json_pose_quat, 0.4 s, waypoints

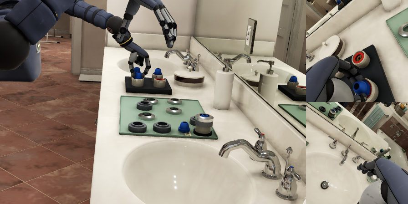R 390 -420 335, 0 0 -100, 98 -20 0, 96, tips 15 -12 123, 21 106 124, 4 106 125, -13 107 122, -28 104 102. L 513 319 72, 0 0 -100, -99 -12 0, 24, tips 15 -27 125, 24 -65 125, 6 -67 126, -10 -43 56, -22 -42 51. Base. Camera 202 -1426 497, 21 93 -29, 98 -19 8
{"right": {"position": [0.390, -0.420, 0.335], "rotation": [0.002, -0.774, -0.634, 0.001], "gripper": 0.096, "thumb": [0.015, -0.012, 0.123], "index": [0.021, 0.106, 0.124], "middle": [0.004, 0.106, 0.125], "ring": [-0.013, 0.107, 0.122], "little": [-0.028, 0.104, 0.102]}, "left": {"position": [0.513, 0.319, 0.072], "rotation": [0.000, -0.748, 0.664, 0.000], "gripper": 0.024, "thumb": [0.015, -0.027, 0.125], "index": [0.024, -0.065, 0.125], "middle": [0.006, -0.067, 0.126], "ring": [-0.010, -0.043, 0.056], "little": [-0.022, -0.042, 0.051]}, "base": [0.000, 0.000, 0.000]}

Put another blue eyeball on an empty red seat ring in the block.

{"right": {"position": [0.391, -0.420, 0.335]}, "left": {"position": [0.513, 0.319, 0.071], "rotation": [0.000, -0.745, 0.667, 0.000], "gripper": 0.028, "thumb": [0.015, -0.024, 0.125], "index": [0.024, -0.068, 0.125], "middle": [0.006, -0.070, 0.126]}}
